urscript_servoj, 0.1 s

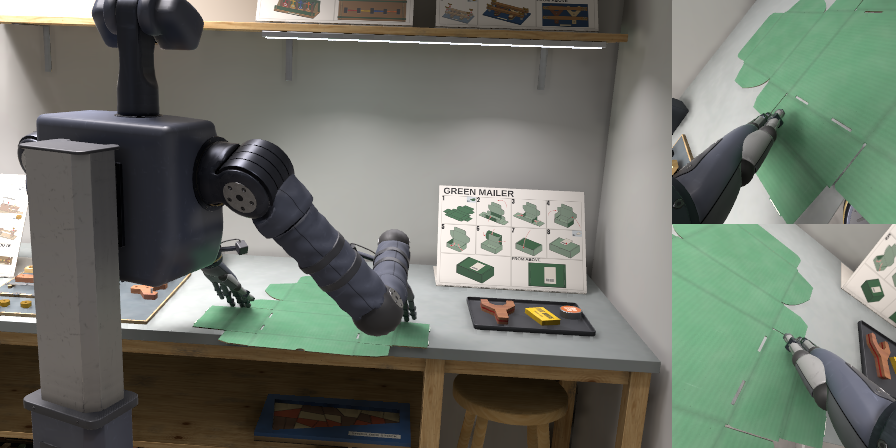R joints 27 32 -24 86 37 -79 10, 554 -277 868, -28 -1 -96, 95 15 -28, 30, tips 55 104 74, 27 143 97, 4 154 101, -18 145 97, -40 121 88. L joints 16 19 -37 111 13 -94 42, 437 98 867, -28 -3 -96, -96 0 28, 31, tips 56 -104 74, 27 -144 96, 5 -155 101, -18 -142 101, -40 -123 85. Torso joints 788. Base. Camera -951 -864 1504, 88 42 -23, 44 -90 3
servoj([0.4770, 0.5607, -0.4259, 1.5088, 0.6511, -1.3833, 0.1829]) # right
rq_move(176) # right
set_thumb([0.055, 0.104, 0.074]) # right
set_index([0.027, 0.143, 0.097]) # right
set_middle([0.004, 0.154, 0.101]) # right
set_ring([-0.018, 0.145, 0.097]) # right
set_little([-0.040, 0.121, 0.088]) # right
servoj([0.2832, 0.3294, -0.6537, 1.9390, 0.2296, -1.6479, 0.7358]) # left
rq_move(174) # left
set_thumb([0.056, -0.104, 0.074]) # left
set_index([0.027, -0.144, 0.096]) # left
set_middle([0.005, -0.155, 0.101]) # left
set_ring([-0.018, -0.142, 0.101]) # left
set_little([-0.040, -0.123, 0.085]) # left
set_torso([0.788])
set_base([0.000, 0.000, 0.0000])

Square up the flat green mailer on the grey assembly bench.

servoj([0.4504, 0.5772, -0.4208, 1.5379, 0.6644, -1.4106, 0.1933]) # right
rq_move(216) # right
set_index([0.026, 0.142, 0.098]) # right
set_middle([0.004, 0.145, 0.111]) # right
set_ring([-0.017, 0.144, 0.098]) # right
set_little([-0.040, 0.122, 0.085]) # right
servoj([0.2378, 0.3286, -0.6737, 1.9969, 0.2170, -1.6918, 0.7614]) # left
rq_move(214) # left
set_middle([0.006, -0.146, 0.110]) # left
set_ring([-0.018, -0.145, 0.097]) # left
set_base([0.000, 0.000, -0.0003])
